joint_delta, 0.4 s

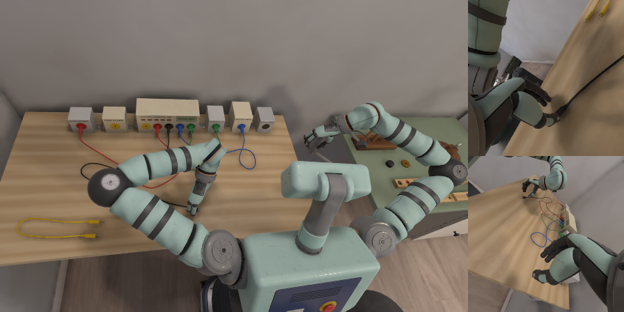R joints 146 90 -99 115 -64 71 133, 487 -162 962, 0 0 -100, 24 97 0, 26, tips 13 20 104, 18 59 105, 4 59 105. L joints 122 89 -88 135 -95 132 2, 342 265 841, 0 0 -100, 93 -37 0, 26, tips 13 -20 105, 17 -58 105, 4 -59 105. Torso joints 67. Base. Camera 2 339 1653, 53 -24 -81, -15 -97 19

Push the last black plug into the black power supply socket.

R500500500500500500500501t500499500i500500500 L458487491510487449530499t500499500i500501500m500500501 B500500500
